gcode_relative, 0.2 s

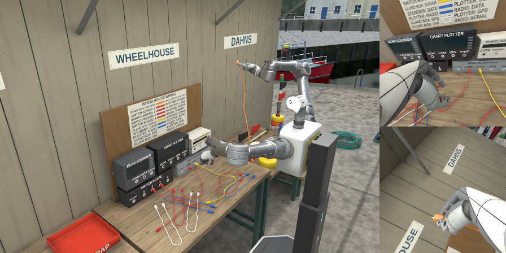R 533 -60 847, 85 49 20, 50 -86 0, 2, tips 16 37 134, 17 62 135, 7 49 67, -11 46 60. L 490 357 251, 18 -38 -91, -90 -43 1, 16, tips 15 -28 134, 16 -74 136, 6 -47 80, -11 -43 71. Base. Camera -483 1583 1168, 63 -68 -38, -74 -67 -3

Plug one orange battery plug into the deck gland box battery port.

T1 G91 G1 X-0.4 Y-0.5 Z1.9 A0.0 B0.0 C0.0 S0.0
T2 G91 G1 X0.0 Y0.0 Z0.0 A0.0 B0.0 C0.0 S15.8
